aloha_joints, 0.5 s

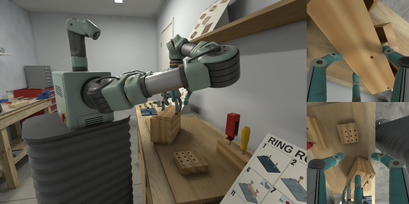R joints 116 59 -83 126 -110 132 92, 346 -271 313, 0 0 -100, -37 93 0, 75, tips 0 -46 147, 39 23 147, -39 22 147. L joints 92 -4 -80 65 -135 122 145, 535 -92 192, 1 -2 -100, -47 88 -2, 90, tips 0 71 145, 36 -27 146, -34 -27 146. Torso joints 405. Base. Camera -158 -711 462, 63 74 -22, 76 -65 -1
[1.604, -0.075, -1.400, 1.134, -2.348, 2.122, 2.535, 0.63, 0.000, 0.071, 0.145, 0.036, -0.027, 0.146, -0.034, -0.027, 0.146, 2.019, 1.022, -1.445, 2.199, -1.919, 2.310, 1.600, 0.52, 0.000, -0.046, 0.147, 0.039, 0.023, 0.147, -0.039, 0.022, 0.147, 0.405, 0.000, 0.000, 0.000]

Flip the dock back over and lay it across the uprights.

[1.598, -0.075, -1.401, 1.134, -2.350, 2.118, 2.536, 0.53, 0.000, 0.044, 0.147, 0.036, -0.010, 0.145, -0.029, -0.006, 0.143, 2.019, 1.024, -1.443, 2.202, -1.919, 2.307, 1.602, 0.53, 0.000, -0.046, 0.147, 0.039, 0.023, 0.147, -0.040, 0.023, 0.147, 0.405, 0.000, 0.000, 0.000]
